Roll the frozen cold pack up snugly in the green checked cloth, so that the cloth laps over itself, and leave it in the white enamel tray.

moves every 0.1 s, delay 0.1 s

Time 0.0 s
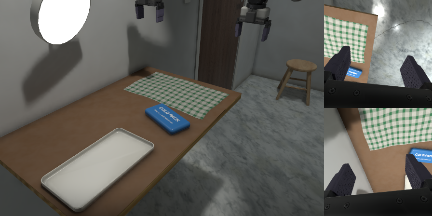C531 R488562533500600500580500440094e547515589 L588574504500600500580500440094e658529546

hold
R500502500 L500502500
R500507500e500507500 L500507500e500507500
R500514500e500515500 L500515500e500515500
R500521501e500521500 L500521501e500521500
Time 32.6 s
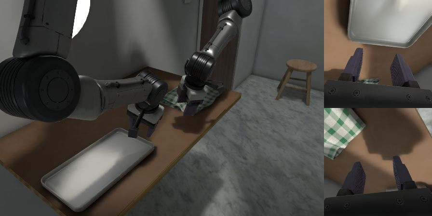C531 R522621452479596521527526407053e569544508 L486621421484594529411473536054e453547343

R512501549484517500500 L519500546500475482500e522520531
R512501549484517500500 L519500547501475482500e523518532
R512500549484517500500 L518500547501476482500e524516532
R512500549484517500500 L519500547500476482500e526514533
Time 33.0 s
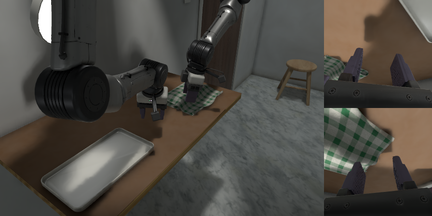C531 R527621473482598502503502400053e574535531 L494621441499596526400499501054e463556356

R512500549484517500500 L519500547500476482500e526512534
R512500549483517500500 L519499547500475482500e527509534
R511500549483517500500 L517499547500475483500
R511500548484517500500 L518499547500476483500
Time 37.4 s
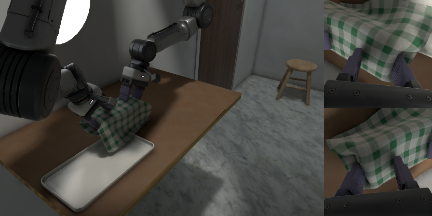C531 R470615451472588462447453429057e536558527 L449615424528588538448547429057e448539334

R459496455497499503500e465513461 L472498471
R459495456e465510462 L472498472
R461495458 L474498474
R467495464 L480498480
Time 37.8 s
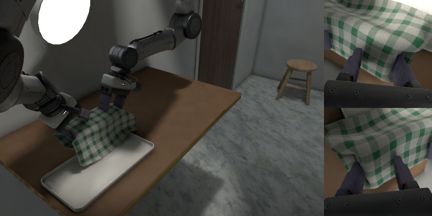C531 R455615436472589463448454429057e523564512 L435615409527588538448547428057e440528326

R474495471 L487498487
R481495479 L494499495
R486495484 L499499500
R490496488 L503499504
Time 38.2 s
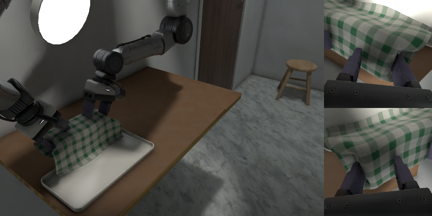C531 R445615426472589463448453429057e514565502 L425614399527588538448547428057e436522323

hold
hold
hold
hold
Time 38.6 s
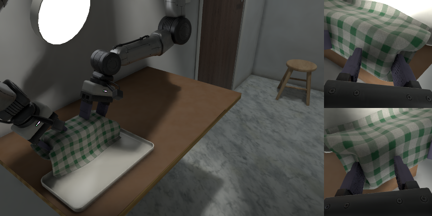C531 R444615425472588462448453429057e513565501 L424614398527588538448547428057e436521323

R500501489 L513505505
R506508485 L519512501
R513515480 L526519496503500497500
R516518477 L529521494
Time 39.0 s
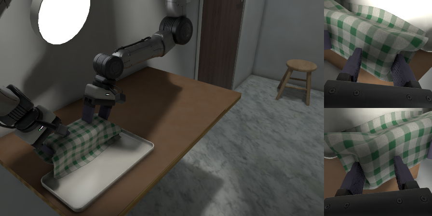C531 R447619423472588462448453429057e514565500 L427618396527588538448547428057e437522323

R519516475e508499487 L532519491
R521511473e510498486 L534514489
R521506473 L534510489
R519504474 L532508490
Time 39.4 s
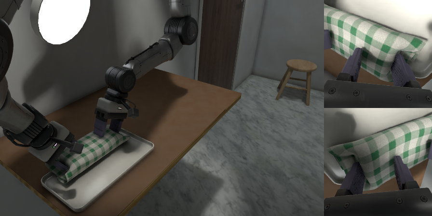C531 R457626416472588462448453429056e519564495 L437625389527588538449547428057e442523321

R515505477 L528509493
R512505480 L525509496
R509503482 L522507498
R507501483 L520504500
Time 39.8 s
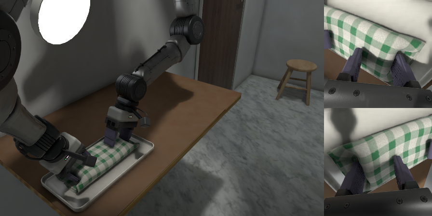C531 R465630410472588462448453429056e524563490 L445629383527588538449547428057e445522320

R503499487 L516501503
hold
hold
hold
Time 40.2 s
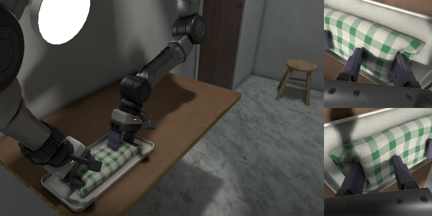C531 R468631408472588462448453429056e526562487 L448630381527588538448547428057e447521319

R499497498 L504498504
R504494504 L500495498
R507488510e510501517 L495488492
R510480514499500501540e513500521 L491479487501501499540
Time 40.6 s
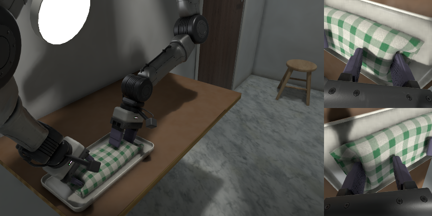C531 R469629409471587460449451430053e528562489 L448629380529587540449549429054e446521319

R509469514499500500540 L490468486
R509461511500500500540 L492461488
R507460508500500500539 L494459491
R505463506 L496462494
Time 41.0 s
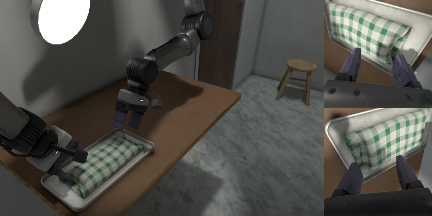C531 R473615414470587460449450430069e534561497 L444615374529587540449550430064e441509314

R503471504 L497470496
R502480502e503499503 L498480498
R501490501 L500490499
hold
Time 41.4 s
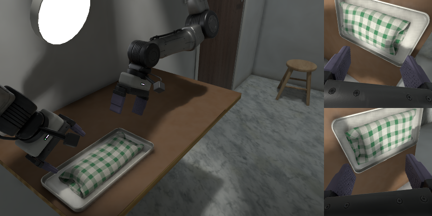C531 R474604416470587459449450430094e538560499 L443604373530587540449550430094e437496310

hold
hold
hold
hold
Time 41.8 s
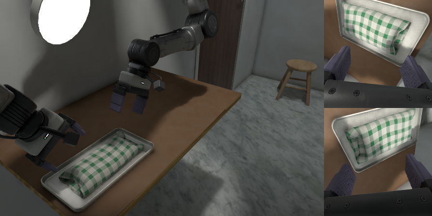C531 R474604416470587460449450430094e538560499 L443604373530587540449550430094e437495310

hold
hold
hold
hold
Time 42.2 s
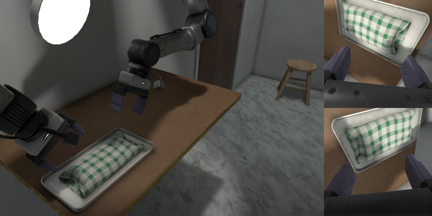C531 R474604416470587460449450430094e538560499 L443604373530587540449550430094e437495310

done
